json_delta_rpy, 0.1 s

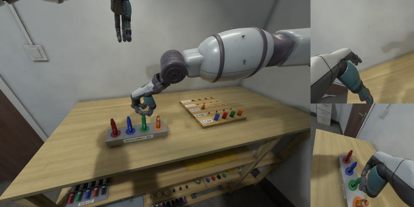R 633 -147 969, 0 1 -100, 81 59 0, 0, tips 24 48 133, 28 65 135, 9 55 92. L 818 -144 1277, 0 0 -100, -100 0 0, 119, tips 22 14 152, 30 -130 154, 6 -130 154. Base. Camera 256 -37 1262, 78 -36 -52, -41 -91 0

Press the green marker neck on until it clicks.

{"right": {"position": {"x": -0.6, "y": -0.5, "z": -2.6}, "thumb": {"thumb_x": 0.7, "thumb_y": -2.6, "thumb_z": -0.5}}}
